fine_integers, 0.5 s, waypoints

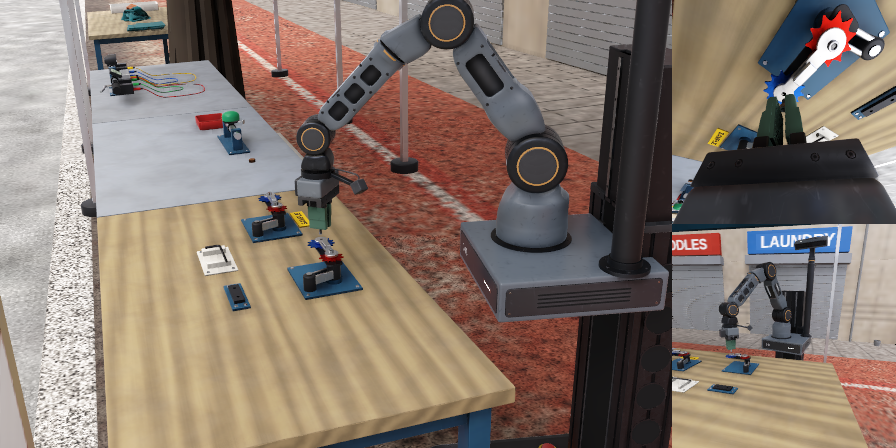R 477 -106 104, 1 0 -100, 47 88 0, 8. Base. Camera 547 1387 698, -6 -93 -37, -100 8 -4
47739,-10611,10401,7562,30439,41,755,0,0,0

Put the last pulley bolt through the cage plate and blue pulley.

47739,-10611,9801,6844,30625,57,0,-3,0,-1
